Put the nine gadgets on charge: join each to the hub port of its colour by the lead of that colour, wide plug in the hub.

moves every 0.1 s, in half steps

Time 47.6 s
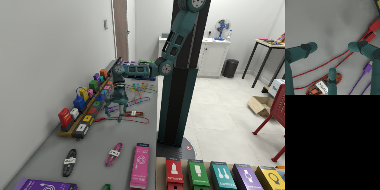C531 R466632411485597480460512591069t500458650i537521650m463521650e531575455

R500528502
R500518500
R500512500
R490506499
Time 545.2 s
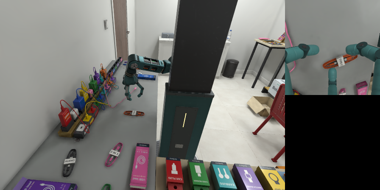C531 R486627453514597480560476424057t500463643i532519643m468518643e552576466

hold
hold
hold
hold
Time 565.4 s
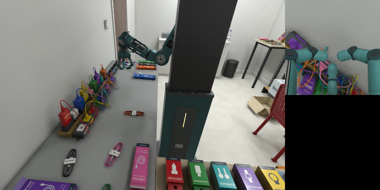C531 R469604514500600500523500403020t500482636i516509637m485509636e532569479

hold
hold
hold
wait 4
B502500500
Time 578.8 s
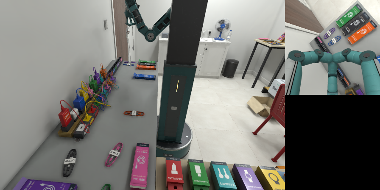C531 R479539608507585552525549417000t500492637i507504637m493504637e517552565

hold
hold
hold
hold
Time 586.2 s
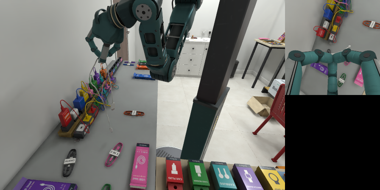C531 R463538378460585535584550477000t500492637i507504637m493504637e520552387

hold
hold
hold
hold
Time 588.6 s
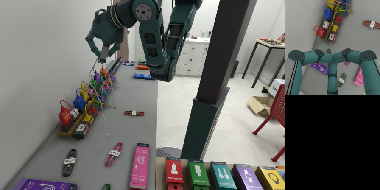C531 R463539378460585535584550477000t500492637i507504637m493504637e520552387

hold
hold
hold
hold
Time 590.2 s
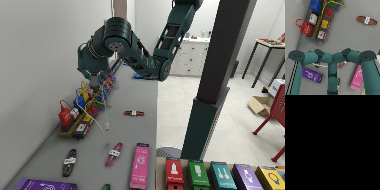C531 R455563378480590539592531474000t500492637i507504637m493504637e515554393

R497568550503506484500
R497566552501506484500
R497564554497508488500
R497562556491512490500
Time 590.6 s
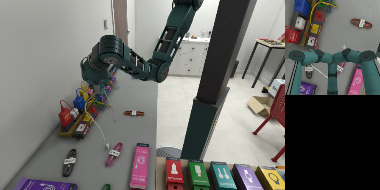C531 R455577389492592539593522470000t500492637i507504637m493504637e515560402

R499562558484516493500
R499562558474520496500
R497564558466526498500
R499562560462532500500
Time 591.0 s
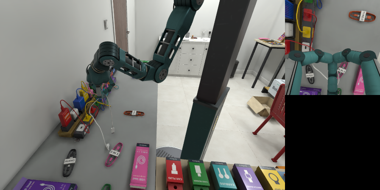C531 R455590400500598521587511452000t500492637i507504637m493504637e516566413

R501560560464534502500
R503560560470536504500
R506558562478538503500
R508558562488540503500
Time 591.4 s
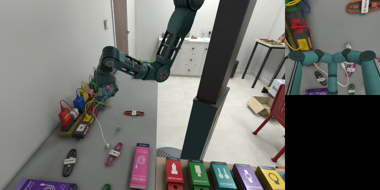C531 R455603412501600501571501430000t500492637i507504637m493504637e521571425

R510556562494538502500
R510556562498534502500
R510556564500528500500
R508558564502524500500
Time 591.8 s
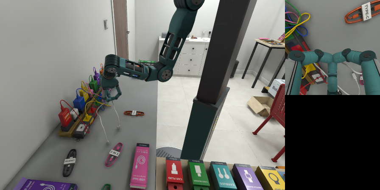C531 R457614425500600500553500415000t500492637i507504637m493504637e526573431

R508556564502520500500
R510556564500518500500
R510554564500516500500
R510552566500514500500
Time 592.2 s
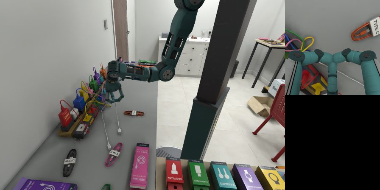C531 R459626438500600499542499409000t500492637i507504637m493504637e530575436

R510550568502514500500
R512548567502514502500
R512546569502512502500
R512538569500510500500
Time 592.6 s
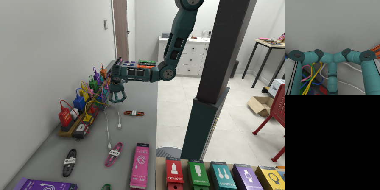C531 R461636452500600500533500406000t500492637i507504637m493504637e533575439

R512530569500510500500
R509528560500508500500
R509528550502506500500
R506524538502504500500
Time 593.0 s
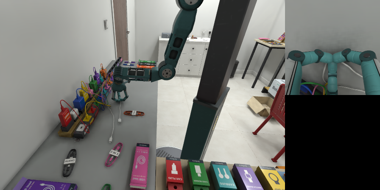C531 R463642464501600500528499404000t500492637i507504637m493504637e533576441

R506518528502504502500
R503510514t500503495i494497493m506497493
Rt500491500i506503498m494503498
Rt500484500i514508499m486508499
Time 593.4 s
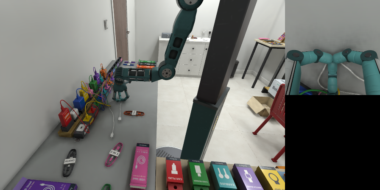C531 R464643467500600500527500404004t500489636i509505635m492505635e534576442

R500498500t500482502i515509500m485509500
R498498498t500487501i511507501
Rt500492501i505503501m495503501
R496500496t500495500
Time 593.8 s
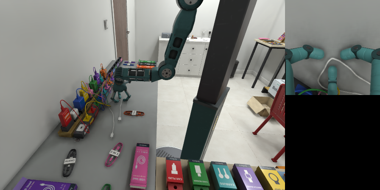C531 R464643466500600500527500404035t500473637i522513636m478513636e534576442

R496500496t500497499
R496496496t500499499
R498490496t500503500
R500480492t500504500
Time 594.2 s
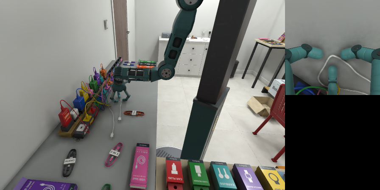C531 R463642465500600500527500404036t500472636i522513636m478513637e533575442

R503474488i498499500m503498500
R509462477t500505500i496498500m505497500
R510456471
R509468477t500504500i496498500m504498500
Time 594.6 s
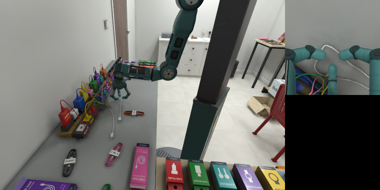C531 R464634461499600500527501404026t500478636i519511636m482510637e535576441

Rt500504500i497498500
hold
Rt500500499i498499499m503498499
Rt500502498i494497497m506497497
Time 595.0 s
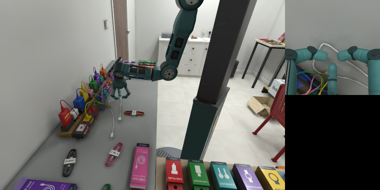C531 R465634460500600500527500404021t500480636i516509636m485509636e536576441

Rt500500499i499499499m502499499
R502486492t500504499i496497498m504498497
R505462476t500501502i502501502m497502502
R503444456490512507500
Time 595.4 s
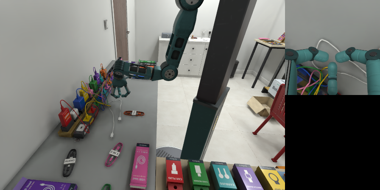C531 R465629457499600500526500404015t500483636i513508635m487507635e536576440

R502438438475532517500m496502502
R498446430463550526500t500499500
R494464432456560529500
R492480438453564527500
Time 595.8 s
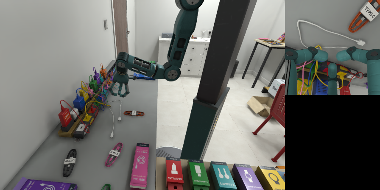C531 R464619443477595478493476403019t500482636i515509637m484509636e539576440

R491490444451566521500
R489494449451568515500
R489498453451570511500
R489500455450570507500
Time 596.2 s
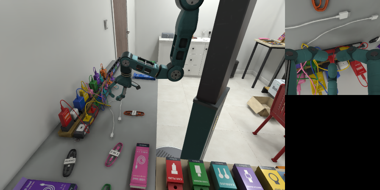C531 R461618432453581465455444430020t500482636i515509637m484509636e544577440

R491502454450570501500
R491502456452568495500
R494504458451568489500
R494506460453568483500
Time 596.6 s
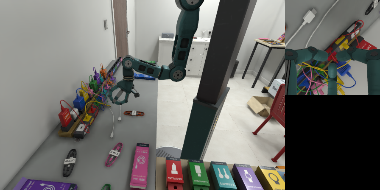C531 R460618424440572465432431474020t500482636i515509637m484509636e547577440

R496506460453568477500
R496506460454566473500
R496506462454566469500
R498508464456564464500
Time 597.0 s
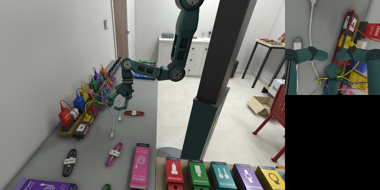C531 R459619416438573471422446530020t500482636i515509637m484509636e546577440

R500508464458560458500
R500508462459558454500
R500508462461556452500
R502510462463556448500
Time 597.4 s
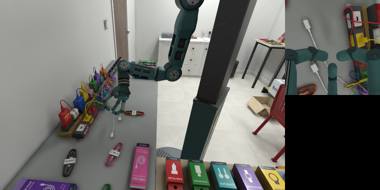C531 R459621407453584472436490576020t500482636i515509637m484509636e541577440

R504510462463554444500
R504512462465550442500
R506514462466548440500
R506520458468546438500
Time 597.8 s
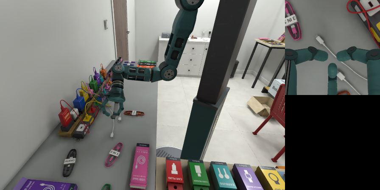C531 R461624398480590463472531591020t500482636i515509637m484509636e534576439

R505532450470544436500
R503542448475534447500
R501550454486520471500
R500542470495508490500
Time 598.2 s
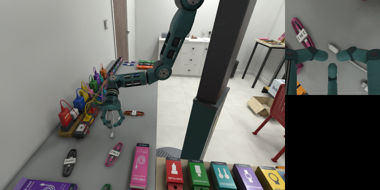C531 R462633388499588452503548588020t500482636i515509637m484509636e527574438

R501522486
hold
hold
hold
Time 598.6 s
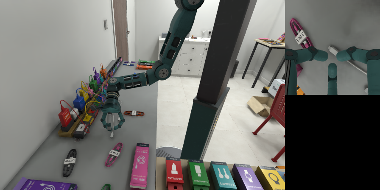C531 R462634387499588452503548588020t500482636i515509637m484509636e526574437

R498510502500496500500
R498522504500494500500
R498526504500492500500
R502526502500492500500
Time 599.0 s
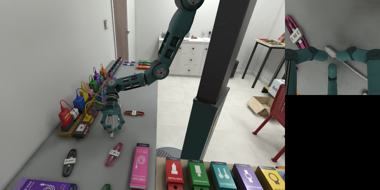C531 R462639388501588452499548588020t500482636i515509637m484509636e523573437

R500518502
R502514502
R500510500
R500508500
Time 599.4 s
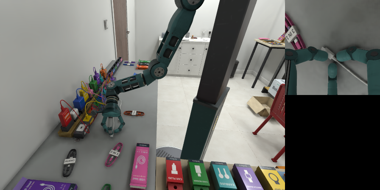C531 R462641388501588452498548588020t500482636i515509637m484509636e521572437

R500506500
R500508500t500503500i498499500m502499500
Rt500505500i496498500m504498500
Rt500505500
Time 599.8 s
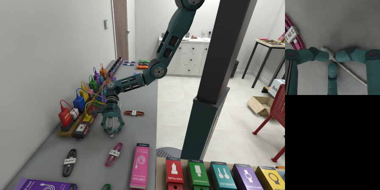C531 R462642388501588452498548588014t500485636i513507636m486508636e520572437

Rt500505500i496498500m504498500
R502508498500500500500t500504500i496498500m504498500
Rt500504500i496498500
Rt500504500i496498500m503498501
Rt500504500i501500500m499501501
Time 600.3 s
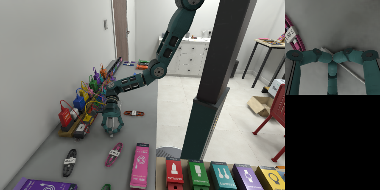C531 R461642388501588452498548588006t500490636i510506637m490506636e520572437

Rt500505500
R502508500
Rt500500499i497498499m502499499
Rt500501498i493496496m506496496
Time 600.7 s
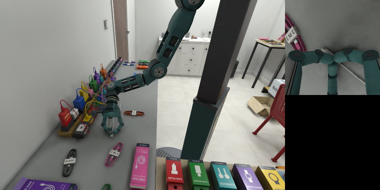C531 R461642388501588452498548588004t500493635i510506637m489506637e520572437

Rt500504497i490494494m509495494
Ri490494492m509495493
R502506500i491495493
Rm509495494
hold
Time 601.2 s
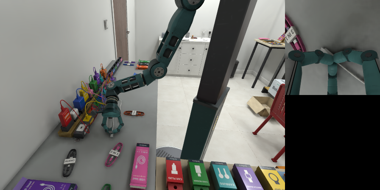C531 R461642388501588452498548588002t500494634i509505637m490506636e520572437

hold
hold
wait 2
R502502500
R502494500
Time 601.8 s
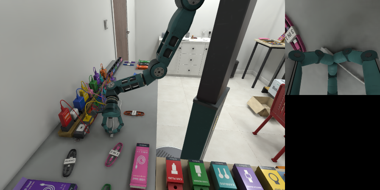C531 R462642388501588452498548588001t500494634i509505637m491505637e520572437

R502486500
R500480500
R500474500
R500472500
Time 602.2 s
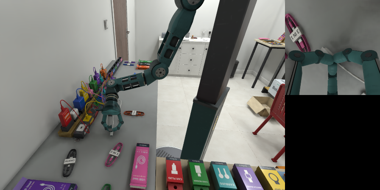C531 R462637388501588452498548588001t500494634i509505637m491505637e522573437

R500480500
hold
R500500500
hold
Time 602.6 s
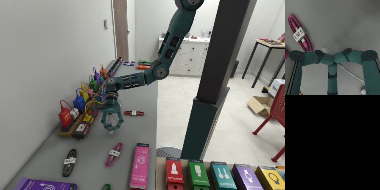C531 R462636388501588452498548588001t500494634i509505637m491505637e523573437

hold
hold
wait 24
R500496500
R498472500500498502500t500507496i487492489m513493489
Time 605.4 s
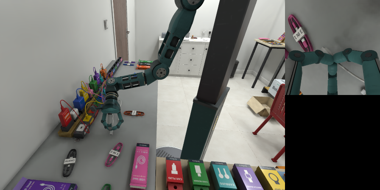C531 R462635388501588452498548588001t500494634i509505637m491505637e523573437

R494444502500494508500t500508494i485491487m515492487
R480416505503486522500
R468402508506476534500t500508494i484491486
R457400511511468545500m515491487
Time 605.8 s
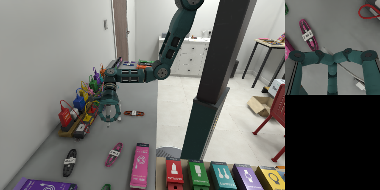C531 R458620389493588454483545588001t500494634i509505637m491505637e525573438

R449408517517466553500
R443420523523464559500
R439432528530462560500
R436446532536462560500
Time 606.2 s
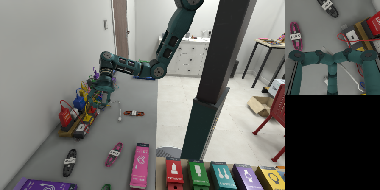C531 R446603394468587463448517584001t500494634i509505637m491505637e519572437

R434456536541462558500
R432468538547464553500
R432476538551466549500
R434488536557466545500
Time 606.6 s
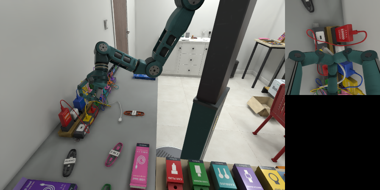C531 R433596401445580476432474568001t500494634i509505637m491505637e513569435

R436496534562468540500
R440508530566470538500
R439520526564474534500
R437546520554478529500
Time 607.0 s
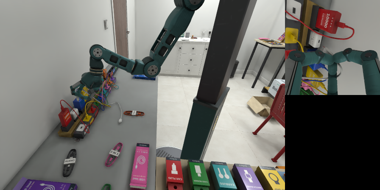C531 R418597409425567496435429526001t500494634i509505637m491505637e510567430

R437568516539484520500
R452574509521490511500
R472564506
R490540503
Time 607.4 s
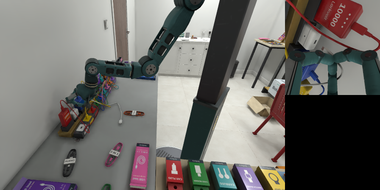C531 R408610411420559501441420507001t500494634i509505637m491505637e507565429

hold
R502502500
hold
hold
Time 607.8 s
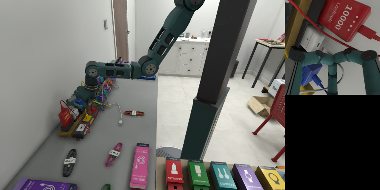C531 R407612411419559501441420507001t500494634i509505637m491505637e507565429

hold
hold
hold
hold
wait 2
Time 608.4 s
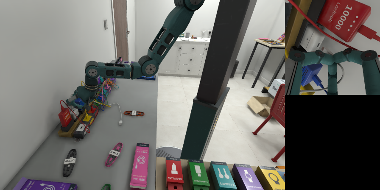C531 R407612411420559501441420508001t500494634i509505637m491505637e507565429

hold
hold
hold
hold
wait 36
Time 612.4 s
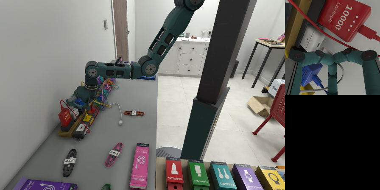C531 R407612411420559501441420508001t500494634i509505637m491505637e507565429

hold
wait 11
R502508500500500498500
R504514500
R500514502502498498500
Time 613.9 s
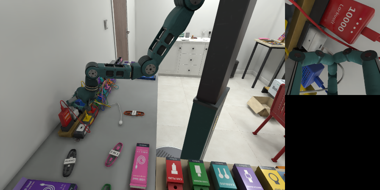C531 R408614411420560501440420507001t500494634i509505637m491505637e507565429

R498510504
R496506504500500500500
R498506502
R498506502
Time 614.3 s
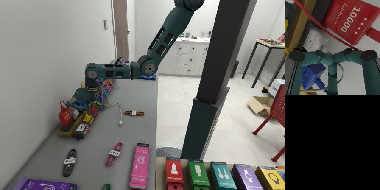C531 R407615412420560501440420507001t500494634i509505637m491505637e506565429

R498508502
R498508500
R500510500
R500512500
